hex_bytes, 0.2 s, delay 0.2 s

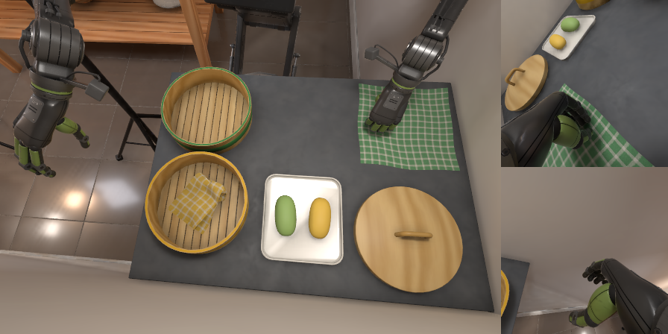R -403 503 204, -13 97 -21, -54 -25 -81, 69, tips 15 4 125, 21 89 125, 4 89 125, -12 90 122, -27 91 108. L 328 726 403, 10 97 23, 41 -25 87, 9, tips 15 -35 124, 21 -58 125, 4 -59 125, -13 -60 121, -28 -62 109. Base. Camera 742, -4 94 33, 100 4 0

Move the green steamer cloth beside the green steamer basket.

8008008008008008004828008008008008008008008008008008008008008008008F37A87F0800800800E50800800800800800800800800800800800800800800800800800800
